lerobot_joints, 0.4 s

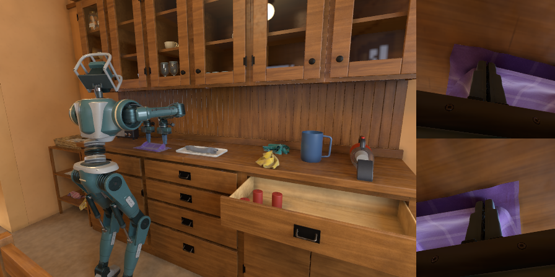R joints 92 28 -102 93 -89 78 67, 477 -97 227, 0 0 -100, -3 -100 0, 2. L joints 80 25 -86 89 81 -90 -118, 485 84 226, 0 0 -100, -3 -100 0, 2. Torso joints 438. Base. Camera -851 -1266 599, 85 50 -20, 50 -87 -3
{"right_j1.pos": 92.1, "right_j2.pos": 27.6, "right_j3.pos": -102.3, "right_j4.pos": 92.8, "right_j5.pos": -88.8, "right_j6.pos": 78.4, "right_j7.pos": 66.8, "right_grip.pos": 2, "left_j1.pos": 79.8, "left_j2.pos": 25.3, "left_j3.pos": -85.6, "left_j4.pos": 89.2, "left_j5.pos": 81.0, "left_j6.pos": -90.0, "left_j7.pos": -118.3, "left_grip.pos": 2, "t1.pos": 437.6, "forward.pos": 0.0, "left.pos": 0.0, "turn_left.pos": 0.0}

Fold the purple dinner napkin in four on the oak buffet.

{"right_j1.pos": 90.6, "right_j2.pos": 25.5, "right_j3.pos": -102.5, "right_j4.pos": 88.4, "right_j5.pos": -89.2, "right_j6.pos": 77.5, "right_j7.pos": 64.5, "right_grip.pos": 3, "left_j1.pos": 79.0, "left_j2.pos": 23.5, "left_j3.pos": -86.0, "left_j4.pos": 84.8, "left_j5.pos": 80.1, "left_j6.pos": -88.7, "left_j7.pos": -120.8, "left_grip.pos": 3, "t1.pos": 437.6, "forward.pos": 0.0, "left.pos": -0.1, "turn_left.pos": 0.0}
